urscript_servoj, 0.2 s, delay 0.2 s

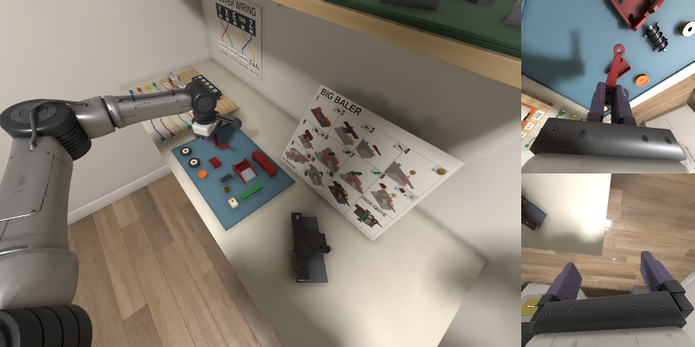R joints 143 72 -115 134 119 -98 60, 317 -317 317, 0 0 -100, 0 -100 0, 94. L joints 97 63 -107 86 93 -80 -53, 545 464 107, 1 1 -100, -97 -25 -1, 13. Torso joints 424. Base. Head 34 54. Camera 221 41 604, 49 33 -81, 55 -83 0
servoj([2.5000, 1.2583, -2.0048, 2.3361, 2.0814, -1.7178, 1.0550]) # right
rq_move(0) # right
servoj([1.6907, 1.1020, -1.8616, 1.5041, 1.6278, -1.3879, -0.9287]) # left
rq_move(218) # left
set_torso([0.424])
set_base([0.000, 0.000, 0.0000])
set_head([0.5869, 0.9412])

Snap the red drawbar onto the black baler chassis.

servoj([1.6795, 1.0297, -1.8346, 1.7032, 1.6070, -1.4020, -0.1436]) # left
rq_move(255) # left
set_base([0.000, 0.000, 0.0001])
